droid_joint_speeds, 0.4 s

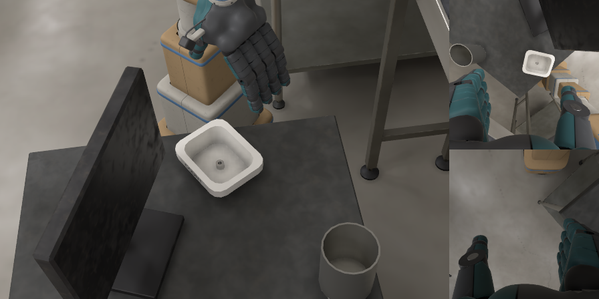R joints 56 16 61 18 -115 -81, 662 -241 208, 0 0 -100, 0 100 0, 156, tips 0 -96 181, 43 93 184, 14 93 184, -14 93 184, -43 93 184. L joints 23 100 107 -73 107 -66, 377 490 433, 0 0 -100, 0 -100 0, 156, tips 0 97 180, 43 -93 183, 14 -93 183, -14 -93 183, -43 -93 183. Torso joints 675. Camera 995 1087 1286, -42 -44 -79, -64 76 -9

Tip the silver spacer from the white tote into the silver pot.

[-0.01, 0.00, 0.00, -0.01, 0.00, 0.00, 0.00, 0.000, 0.000, 0.000, 0.000, 0.000, 0.000, 0.000, 0.000, 0.000, 0.000, 0.000, 0.000, 0.000, 0.000, 0.000, -0.03, 0.02, 0.01, 0.01, -0.03, 0.00, 0.00, 0.000, 0.000, 0.000, 0.000, 0.000, 0.000, 0.000, 0.000, 0.000, 0.000, 0.000, 0.000, 0.000, 0.000, 0.000, 0.029]
